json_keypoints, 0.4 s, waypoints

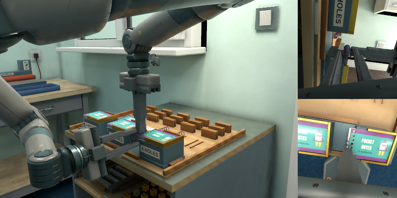R 535 65 95, 0 0 -100, 0 -100 0, 0. L 501 63 74, 100 -1 0, 0 28 96, 29. Base. Camera 42 -500 360, 67 71 -23, 72 -69 -3
{"right": {"points": [535.8, 65.1, 215.3, 535.4, 75.3, 95.4, 535.4, 55.3, 95.3]}, "left": {"points": [380.8, 64.0, 74.8, 500.9, 70.1, 97.8, 500.7, 56.6, 51.0]}, "base": [0.0, 0.0, 0.000]}

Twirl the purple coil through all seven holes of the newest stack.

{"right": {"points": [535.6, 65.2, 214.0, 534.9, 75.5, 94.0, 534.9, 55.5, 94.0]}, "left": {"points": [379.8, 64.3, 74.9, 500.1, 81.0, 90.5, 499.5, 45.6, 57.0]}, "base": [0.0, -0.1, 0.000]}
